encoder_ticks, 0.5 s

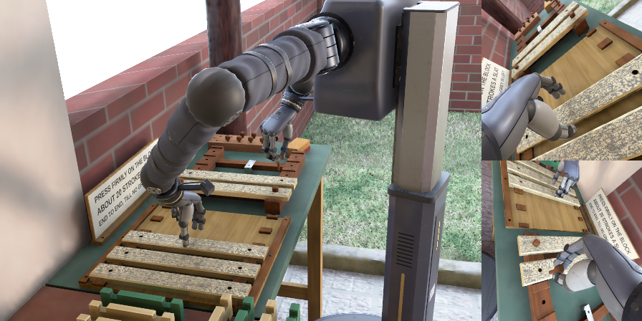R joints 51 34 -93 136 28 -65 37, 274 16 108, 0 0 -100, 39 92 0, 9, tips 16 35 124, 24 58 125, 6 59 126, -10 42 57, -22 41 51. L joints 77 92 -122 108 127 -35 -93, 303 383 45, 0 0 -100, -28 96 0, 61, tips 15 -9 125, 24 -84 125, 6 -85 125, -10 -41 65, -22 -39 60. Torso joints 774. Base. Camera -424 1211 691, 52 -76 -39, -83 -55 -5
2627,2437,989,3598,2365,1307,2472,9,16,35,124,24,58,125,6,59,126,-10,42,57,-22,41,51,2924,3098,663,3280,3497,1646,988,61,15,-9,125,24,-84,125,6,-85,125,-10,-41,65,-22,-39,60,774,0,0,2048

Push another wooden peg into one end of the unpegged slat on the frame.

2607,2412,971,3590,2331,1296,2483,0,17,56,116,22,47,122,6,48,121,-10,42,57,-21,41,52,2924,3099,664,3282,3494,1647,990,61,15,-9,124,24,-85,125,6,-85,126,-10,-41,65,-21,-39,59,773,0,0,2048
